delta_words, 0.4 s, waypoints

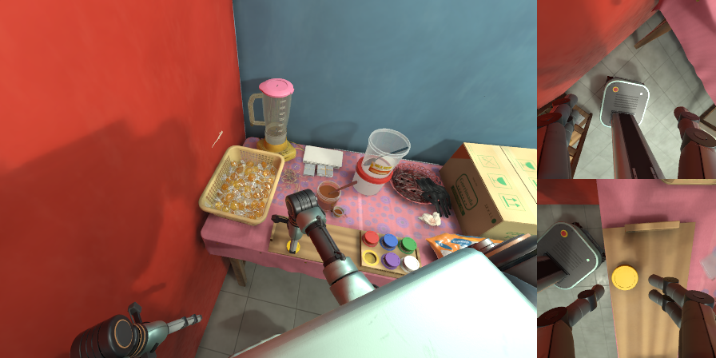R 90 794 354, 0 100 0, 22 0 98, 60, tips 0 -39 145, 12 38 147, -12 38 147. L -249 733 63, 15 98 12, 83 -19 52, 126, tips 0 75 145, 12 -74 147, -12 -74 147. Base. Camera 863, 0 79 62, 100 0 0

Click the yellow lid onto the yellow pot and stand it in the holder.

R right 2 down 31 near 5 open 1t500500500i500500500m500500500 L right 0 B500500500
